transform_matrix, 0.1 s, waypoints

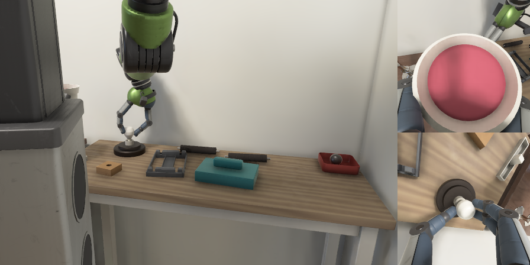R 594 -156 74, -4 34 -94, -13 93 35, 26, tips 0 -21 145, 12 23 146, -12 23 147. L 526 28 174, 55 -48 -69, -65 -76 1, 81, tips 0 50 145, 12 -46 147, -12 -50 146. Base. Camera -416 -183 369, 94 -19 -29, -19 -98 2
right matrix: -0.990 -0.133 -0.045 0.594 -0.140 0.928 0.345 -0.156 -0.004 0.347 -0.938 0.074; gripper: 0.026; thumb: 0.000 -0.021 0.145; index: 0.012 0.023 0.146; middle: -0.012 0.023 0.147
left matrix: 0.524 -0.653 0.547 0.526 -0.447 -0.757 -0.477 0.028 0.725 0.006 -0.689 0.174; gripper: 0.081; thumb: 0.000 0.050 0.145; index: 0.012 -0.046 0.147; middle: -0.012 -0.050 0.146
base: 0.000 0.000 0.000

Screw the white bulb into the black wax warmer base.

right matrix: -0.690 0.681 0.245 0.588 0.724 0.649 0.235 -0.155 0.001 0.340 -0.940 0.072; gripper: 0.012; thumb: 0.000 -0.009 0.141; index: 0.012 0.013 0.143; middle: -0.012 0.011 0.143
left matrix: 0.519 -0.652 0.552 0.527 -0.447 -0.758 -0.475 0.027 0.728 -0.001 -0.685 0.175; gripper: 0.066; thumb: 0.000 0.026 0.143; index: 0.012 -0.029 0.145; middle: -0.012 -0.029 0.145
